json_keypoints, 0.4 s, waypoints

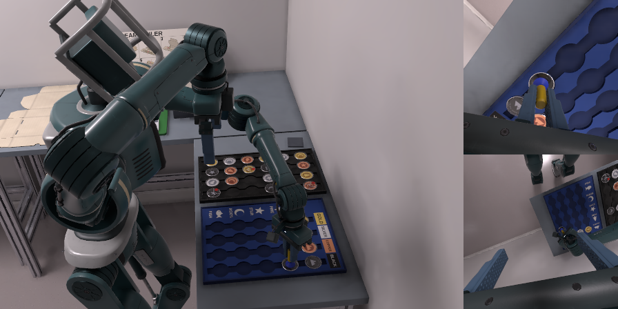R 317 -153 518, 0 0 -100, 0 100 0, 110. L 496 -46 51, 2 -5 -100, -65 76 -5, 15. Base. Camera 437 -905 1059, -9 79 -61, 100 8 -4
{"right": {"points": [317.3, -152.8, 637.8, 317.4, -217.6, 517.7, 317.5, -87.6, 517.8]}, "left": {"points": [493.0, -40.0, 170.6, 484.3, -32.7, 49.9, 506.8, -59.0, 51.6]}, "base": [0.0, 0.0, 0.000]}

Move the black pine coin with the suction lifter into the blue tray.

{"right": {"points": [317.9, -152.1, 637.6, 317.9, -217.1, 517.6, 317.9, -87.1, 517.6]}, "left": {"points": [489.8, -12.1, 167.6, 487.9, -30.2, 48.5, 500.9, -45.1, 52.3]}}
